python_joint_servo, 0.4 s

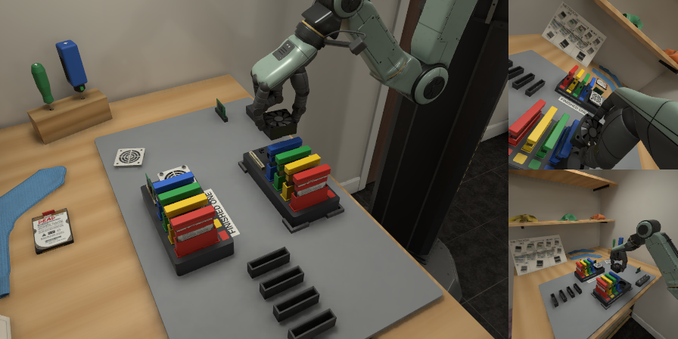R joints 26 1 136 -2 -101 2, 472 -178 177, 0 0 -100, 87 -49 0, 36, tips 19 18 149, 19 91 150, 8 54 76, -13 51 68. Torso joints 721. Base. Camera 1049 238 649, -58 -48 -65, -64 77 0
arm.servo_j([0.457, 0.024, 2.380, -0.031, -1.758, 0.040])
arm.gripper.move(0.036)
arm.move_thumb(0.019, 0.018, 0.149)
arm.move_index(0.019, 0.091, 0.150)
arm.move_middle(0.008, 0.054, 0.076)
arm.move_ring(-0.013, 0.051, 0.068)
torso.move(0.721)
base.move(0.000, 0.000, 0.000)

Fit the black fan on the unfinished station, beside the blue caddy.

arm.servo_j([0.626, -0.123, 2.296, 0.134, -1.543, -0.185])
arm.gripper.move(0.021)
arm.move_thumb(0.021, 0.039, 0.146)
arm.move_index(0.022, 0.072, 0.147)
arm.move_ring(-0.013, 0.051, 0.067)
